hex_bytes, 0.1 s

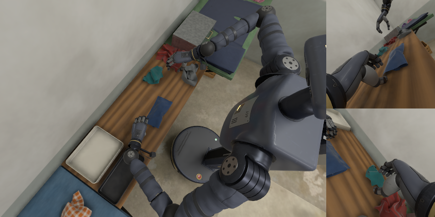R 114 723 555, -26 97 1, -97 -26 2, 50, tips 15 14 124, 22 79 125, 4 79 125, -13 80 122, -28 81 109. L -51 845 243, 12 80 58, -16 60 -79, 38, tips 15 -20 124, 21 -73 125, 4 -73 125, -13 -74 122, -28 -76 109. Base. Camera 876, 6 92 38, 100 -7 0

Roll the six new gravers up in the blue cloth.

8008008008008008007A98008008008008008008008008008008008008008008008057E681B8108108119C9800800800800800800800800800800811800800800800800800800
